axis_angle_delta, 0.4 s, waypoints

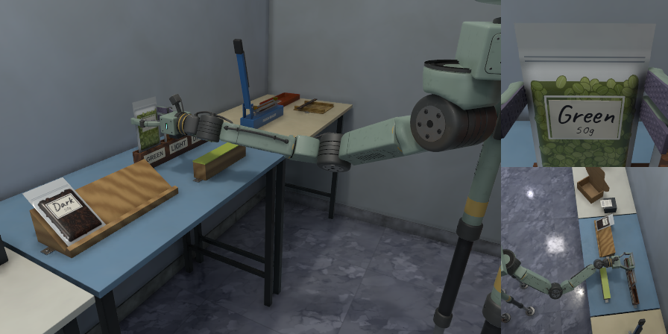R 1044 -193 169, 98 -21 0, -21 -98 0, 96. Base. Camera 377 769 484, 29 -87 -40, -95 -32 0

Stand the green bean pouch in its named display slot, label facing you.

position: 0.0 0.1 -2.7; rotation: 0.79 -0.55 0.26 0.1; gripper: 8.6
base: 0.0 0.0 0.0
